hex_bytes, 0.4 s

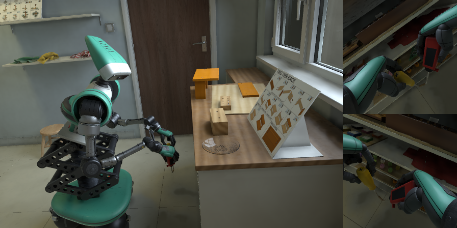R -81 816 1373, 2 92 39, 100 -5 6, 32, tips -2 21 122, 25 64 124, 7 72 125, -11 77 122, -27 68 109. L -86 802 1485, 12 97 -21, -96 17 24, 16, tips 15 -30 124, 24 -64 126, 4 -58 124, -10 -43 56, -22 -42 50. Base. Camera 1291, -3 36 93, 100 9 0

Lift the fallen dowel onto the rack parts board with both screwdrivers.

8A4853682800800800D2280080080080080080080080080080080080080080080082F77666E7FB8067FDFD2800800800800800800800800800800800800800800800800800800
